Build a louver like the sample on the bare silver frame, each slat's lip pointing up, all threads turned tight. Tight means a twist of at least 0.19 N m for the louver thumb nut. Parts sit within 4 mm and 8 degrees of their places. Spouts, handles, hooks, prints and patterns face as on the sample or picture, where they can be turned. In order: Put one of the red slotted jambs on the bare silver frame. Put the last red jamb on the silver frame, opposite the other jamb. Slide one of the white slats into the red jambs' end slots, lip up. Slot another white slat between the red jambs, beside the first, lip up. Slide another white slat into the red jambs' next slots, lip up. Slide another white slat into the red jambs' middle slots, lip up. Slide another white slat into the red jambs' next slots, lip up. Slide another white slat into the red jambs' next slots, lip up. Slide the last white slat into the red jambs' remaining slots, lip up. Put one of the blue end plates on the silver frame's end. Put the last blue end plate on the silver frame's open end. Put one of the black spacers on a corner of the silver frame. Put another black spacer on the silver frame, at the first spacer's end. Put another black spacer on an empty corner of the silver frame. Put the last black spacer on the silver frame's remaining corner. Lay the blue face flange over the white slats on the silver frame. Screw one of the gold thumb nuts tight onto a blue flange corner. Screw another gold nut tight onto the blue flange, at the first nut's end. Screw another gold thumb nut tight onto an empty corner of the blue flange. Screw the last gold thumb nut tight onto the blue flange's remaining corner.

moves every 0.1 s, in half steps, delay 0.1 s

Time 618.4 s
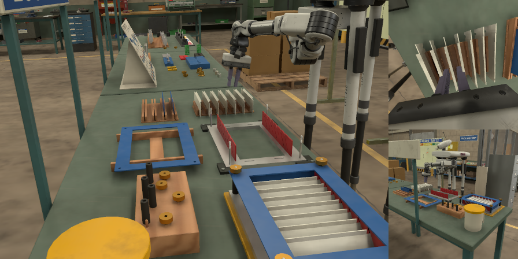C521 R536596622483598498402483488017e602532553

B468492500
R506496502 B456488500
B454488500
B463490499
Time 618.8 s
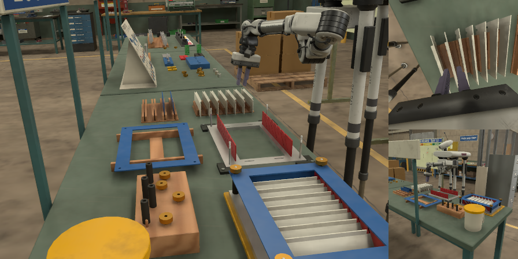C521 R548596628483598498402483488017e612532557

B480494499
hold
hold
hold
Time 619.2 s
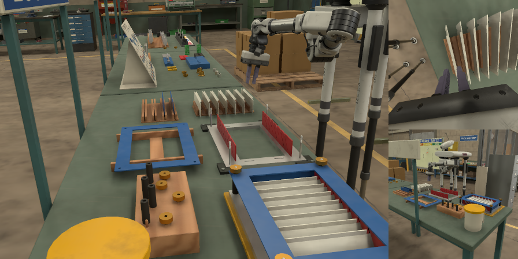C521 R556596631483598498402482488017e622531561

hold
hold
hold
R496514498
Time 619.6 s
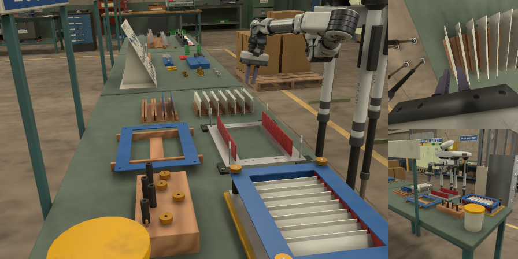C521 R555596631483598498402483488017e621531561

R494528498
R492546499
R489558500500498500500
R489560500
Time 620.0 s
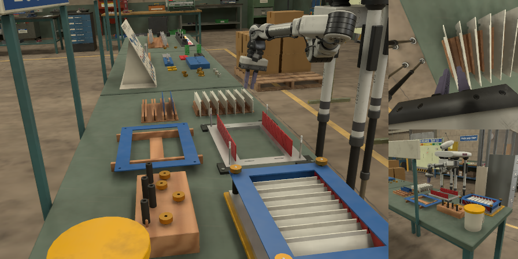C521 R554602630483598498402483488017e620533560

R492554499
R494544499
R496534500
R496518500
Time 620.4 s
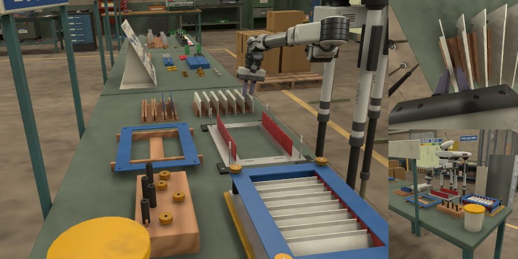C521 R552613630483599498402483487017e615537560

hold
R500500500
R500500500500500500482
R500500500
hold
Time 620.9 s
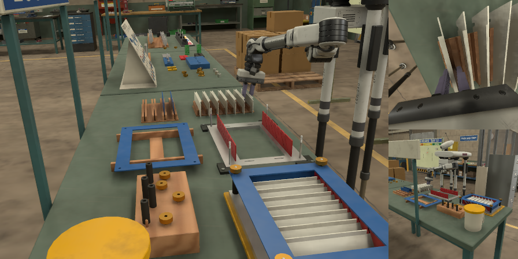C521 R552615630483598498402483487017e614538560

hold
hold
hold
R500496500
R500480500
